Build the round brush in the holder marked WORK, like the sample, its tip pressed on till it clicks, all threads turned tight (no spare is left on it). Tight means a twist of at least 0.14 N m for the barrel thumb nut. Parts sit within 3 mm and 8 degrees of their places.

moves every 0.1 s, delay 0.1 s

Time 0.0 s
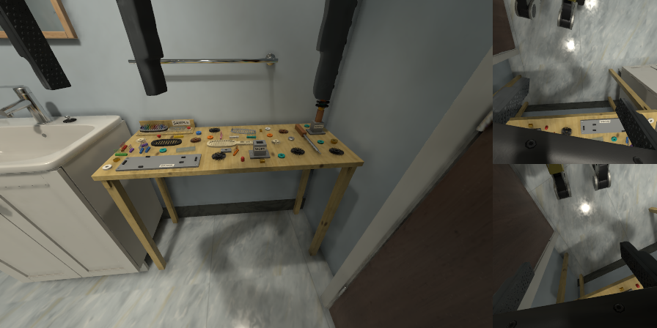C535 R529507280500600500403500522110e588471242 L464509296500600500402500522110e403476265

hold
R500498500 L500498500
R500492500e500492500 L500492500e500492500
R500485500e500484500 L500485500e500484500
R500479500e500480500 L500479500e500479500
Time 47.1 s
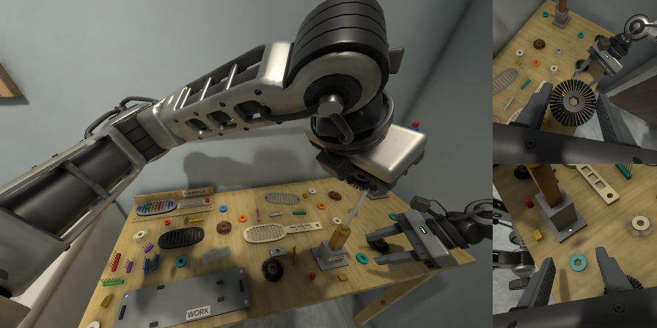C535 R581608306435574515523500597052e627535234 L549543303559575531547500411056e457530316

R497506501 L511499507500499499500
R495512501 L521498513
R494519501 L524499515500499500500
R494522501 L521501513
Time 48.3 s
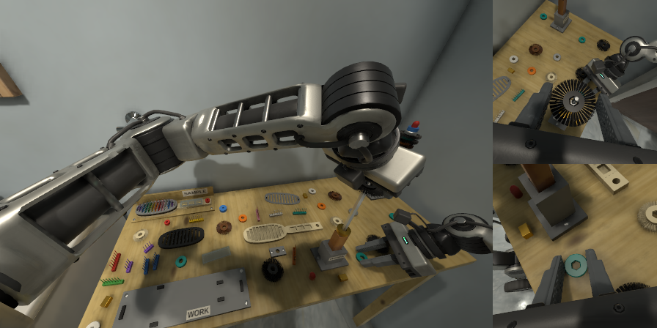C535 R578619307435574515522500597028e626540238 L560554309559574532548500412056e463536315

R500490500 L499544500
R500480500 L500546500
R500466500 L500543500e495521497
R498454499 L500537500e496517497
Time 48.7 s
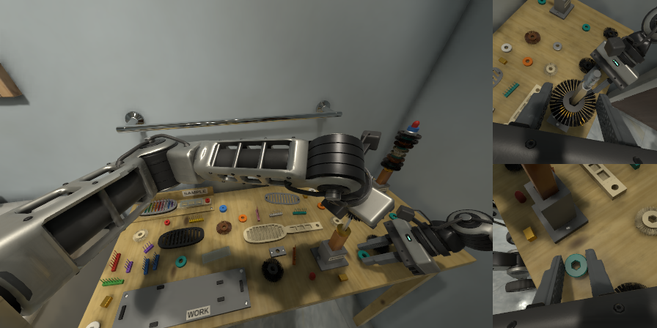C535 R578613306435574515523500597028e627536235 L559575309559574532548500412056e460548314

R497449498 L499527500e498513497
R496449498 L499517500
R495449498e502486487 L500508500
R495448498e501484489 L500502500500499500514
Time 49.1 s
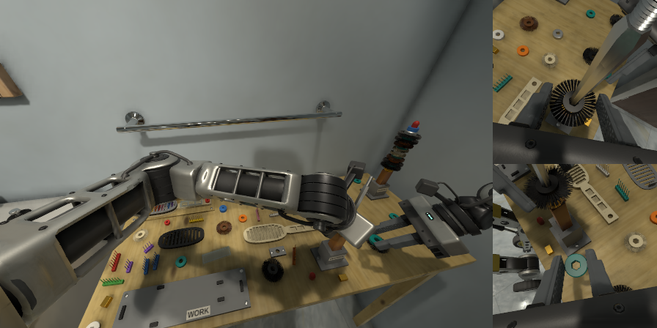C535 R577590306435574515523500597028e628530229 L559586309559574532548500412056e459553313

R496448498500501500500
R495449498 L499499499500500500500
R495449498 L492497495
R495449498 L482495491
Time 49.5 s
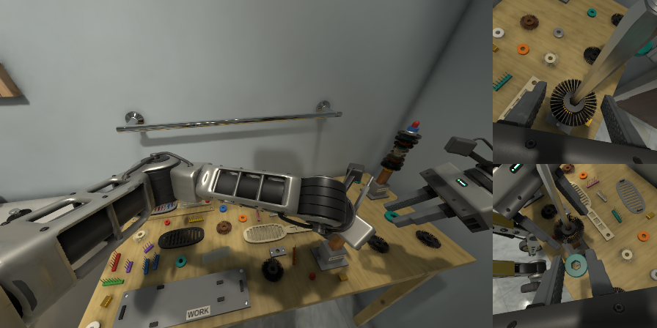C535 R575570305436575516524499597028e628525226 L559586309558574532548500413070e459553313

R493450499 L472493488
R490454499500501501500 L464493489499499501500
R486467501e496486508 L460496501498496503500
R486481503e496487508 L459500515498494504500
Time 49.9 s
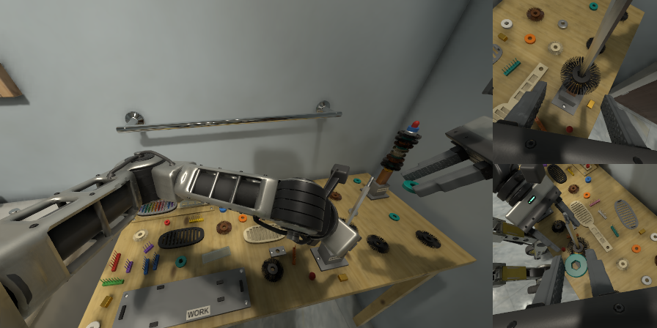C535 R571546304435574517525500597028e627519228 L545583304557575533549500413070e446552314

R491492503500500500500 L457503524497493505500
L458505526496493506500
L467504522497494505500e470491497
L477502515498496503500e479492497
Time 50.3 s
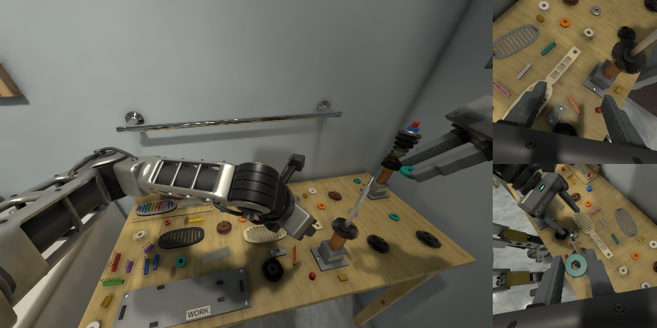C535 R568543305435574517525500597028e626517229 L527584314548581535558500419070e430549313

L488501508e490499497
Le498500499
hold
hold
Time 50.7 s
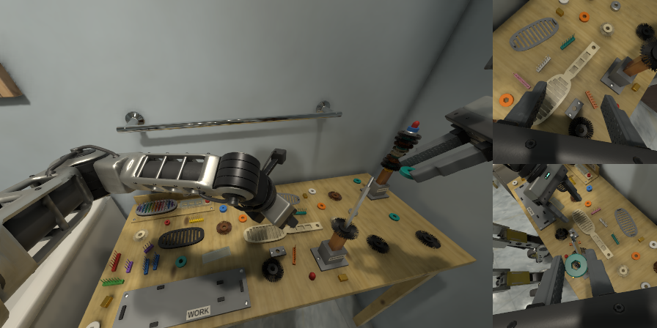C535 R568543305435574517525500597028e626517229 L523585318546582535560500420070e427549312

R487499503
R474499506
R471500507
R476501506500501500500
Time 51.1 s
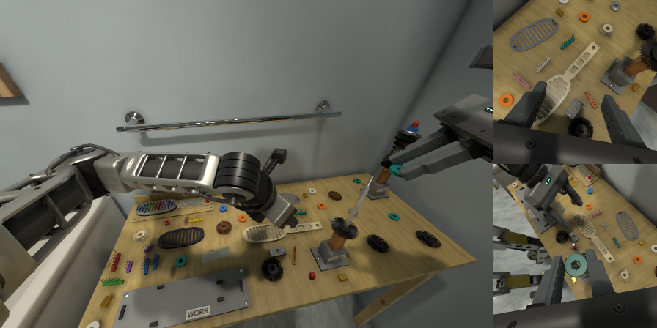C535 R561543307435574516525500597028e625515234 L523584318546582535560500420070e427548312

R486505503
R496511501
R500516500
R500518500
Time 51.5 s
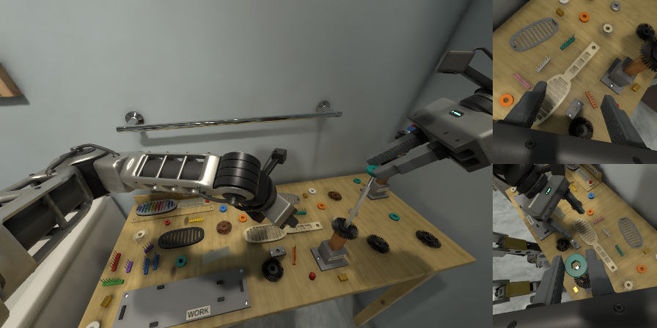C535 R556546308435574517526500597028e625516235 L523584318546582535560500420070e427549313

R500518500
R501519500
R501527500e502506498
R500536500e502507499
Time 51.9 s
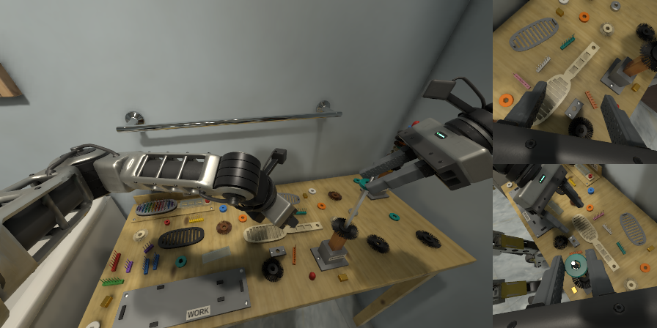C535 R556555308435574517526500597028e625518235 L523584317546582535560500420070e427549313

R500542500
R500545500
R500541500
R501535500
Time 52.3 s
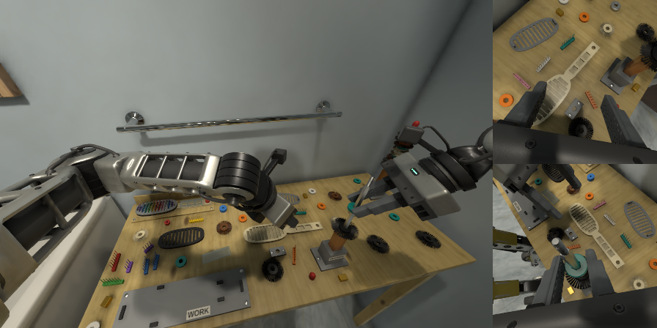C535 R556574308435574517525500597028e626524236 L523585317546582535560500420070e427549312

R500525500
R500516500
R500508500
R500502500500500500513
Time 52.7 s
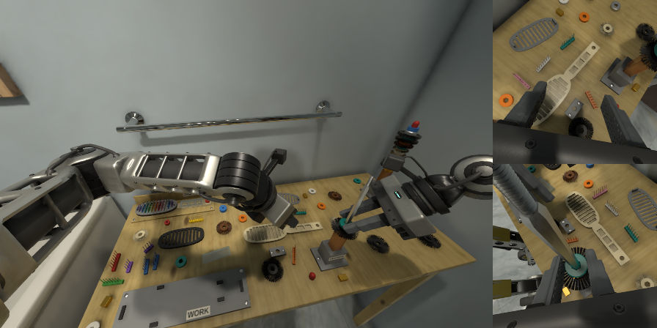C535 R556584308435574517525500597028e626527237 L523585317546582535560500420070e427549312

hold
hold
hold
R502499499500500500540
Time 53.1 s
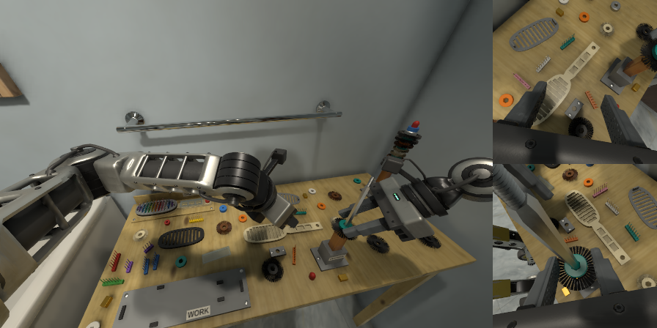C535 R556584308435574517525500597041e626527237 L523585317546582535560500420070e427549312

R510497497
R520495496
R532495495
R541498495500502500500e504502479
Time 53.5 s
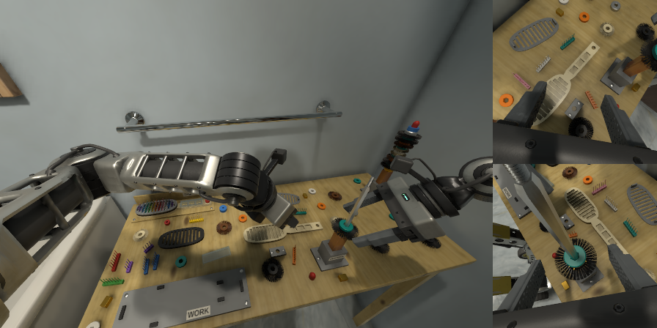C535 R562582307435574517525500597081e627528231 L523584317546582535560500420070e427549312

R542510502500505500500
R540521510500507500500
R540530515499508500500
R540533517500509500500
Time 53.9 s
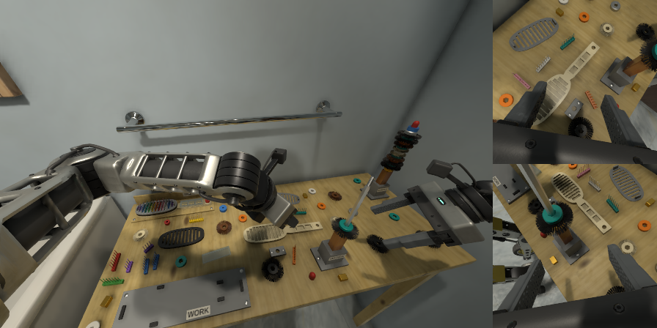C535 R578586308436574521532500595081e628529227 L523584317546582535560500420070e427548313

R538534517500509500500
R535534516500509499500
R524530511500506499500
R513523505500503499500
